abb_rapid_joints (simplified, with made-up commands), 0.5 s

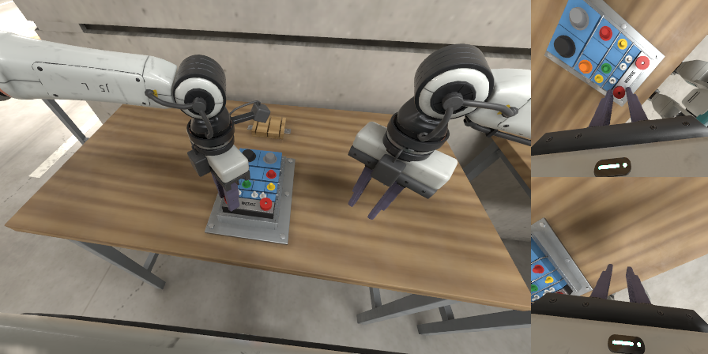R joints 86 46 -82 118 -90 96 110, 390 -171 113, 0 0 -100, -61 -79 0, 32. L joints 102 34 -104 113 -84 79 30, 397 113 88, 0 0 -100, -74 -67 0, 31. Torso joints 378. Base. Head 5 52. Camera 145 7 491, 62 6 -78, 10 -100 0
T_ROB_R: MoveAbsJ [86.0,45.6,-81.8,118.3,-90.0,96.1,110.1], v10, fine, tool0;
T_ROB_R: g_MoveTo 32.2;
T_ROB_L: MoveAbsJ [101.5,33.7,-104.4,113.1,-84.2,79.0,29.6], v10, fine, tool0;
T_ROB_L: g_MoveTo 30.7;
Set_torso [378.3];
Set_base [0.0,0.0,0.0];
Set_head [5.5,51.5];

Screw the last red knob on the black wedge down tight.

T_ROB_R: MoveAbsJ [85.9,45.6,-81.9,118.3,-90.2,96.0,110.1], v10, fine, tool0;
T_ROB_L: MoveAbsJ [102.6,32.6,-105.8,112.9,-83.6,77.8,93.2], v20, fine, tool0;
Set_base [0.1,0.2,0.0];
